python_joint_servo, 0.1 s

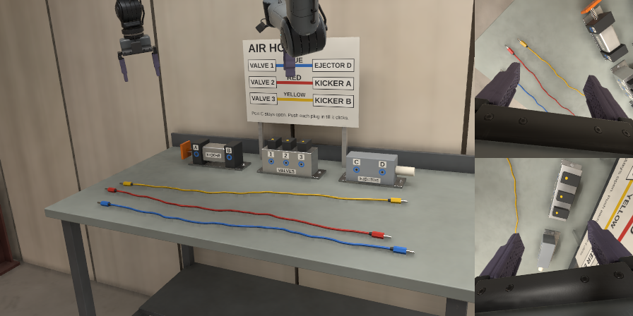R joints 29 -8 -36 79 41 -107 59, 527 -4 1218, 5 5 -100, 88 46 7, 94. L joints -41 104 8 120 -50 -12 -13, 346 445 1223, 13 1 -99, 69 -72 8, 94. Torso joints 785. Base. Camera -869 -630 1420, 82 49 -30, 50 -87 -6
right.servo_j([0.497, -0.142, -0.631, 1.384, 0.714, -1.866, 1.028])
right.gripper.move(0.094)
left.servo_j([-0.720, 1.807, 0.142, 2.095, -0.864, -0.203, -0.233])
left.gripper.move(0.094)
torso.move(0.785)
base.move(0.000, 0.000, 0.000)

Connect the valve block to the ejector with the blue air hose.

right.servo_j([0.448, -0.062, -0.646, 1.411, 0.649, -1.833, 0.933])
left.servo_j([-0.709, 1.744, 0.097, 2.081, -0.849, -0.281, -0.215])
